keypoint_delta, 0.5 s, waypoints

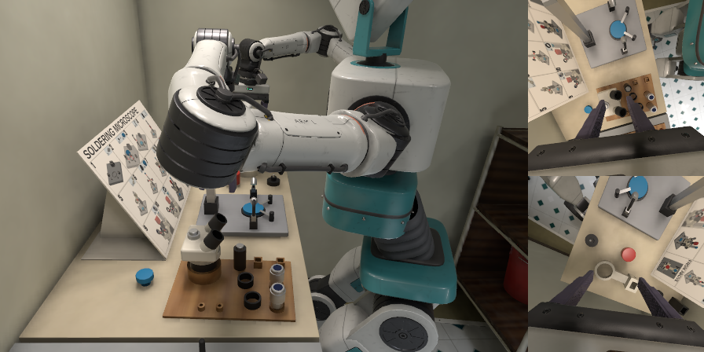R -57 379 1098, -9 100 -1, -94 -9 -33, 104. L -83 327 638, 0 100 1, 99 0 -14, 50. Base. Camera 535, 1 43 90, 100 -3 0

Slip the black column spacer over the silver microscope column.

R439522560420512402449455598 L489471469501499499501499499
